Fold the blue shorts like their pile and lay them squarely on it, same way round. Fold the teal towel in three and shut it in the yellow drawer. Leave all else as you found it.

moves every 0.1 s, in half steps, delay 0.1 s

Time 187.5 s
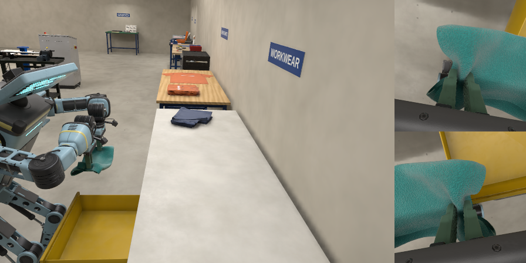C523 R384675531500600500507500400012e379634456 L382674574500600500507500400012e361632648

B489461499
B489461500
B489462500
B489462500
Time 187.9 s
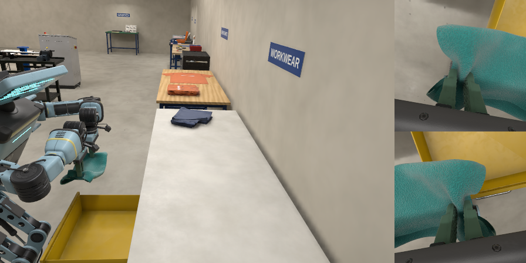C523 R380675514500600500507500400012e375634438 L379674556500600500507500400012e358632630

B489463500
B489464500
B490466500
B490467500
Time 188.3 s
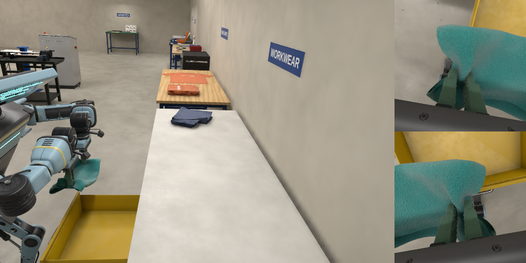C523 R377675497500600500507500400012e372634421 L375674540500600500507500400012e355632613

L501500503 B491469500
B492471499
B492473499
B492475500
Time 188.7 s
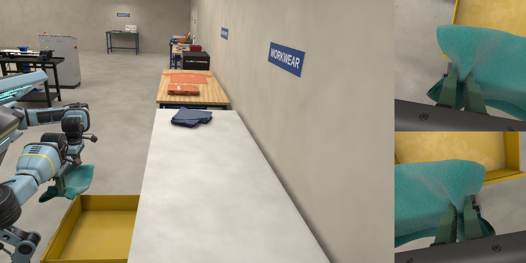C523 R374675483500600500507500400012e369634407 L373674526500600500507500400012e352632599

B493478500
B494480500
B495483500
B496486500
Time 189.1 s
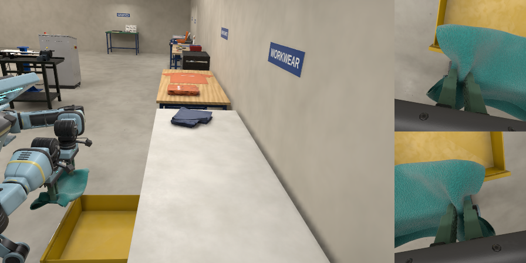C523 R372675472500600500507500400012e366634396 L370674515500600500507500400012e350632589

B497489500
B498491500
B498494500
hold
